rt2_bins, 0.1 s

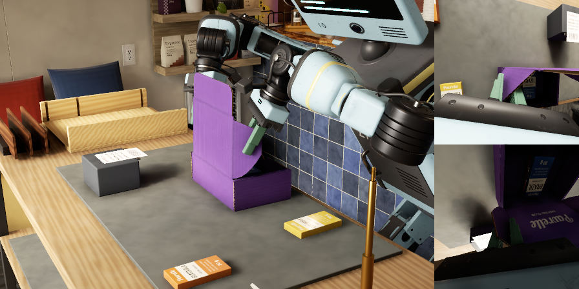R 542 -165 163, 32 32 -89, -36 91 19, 14. L 513 80 163, 39 -23 -89, -11 -97 20, 14. Base. Camera 1011 1238 580, -33 -89 -31, -93 35 -2

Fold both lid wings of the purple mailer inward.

0 126 131 128 126 126 104 226 127 125 128 129 128 152 226 128 128 128
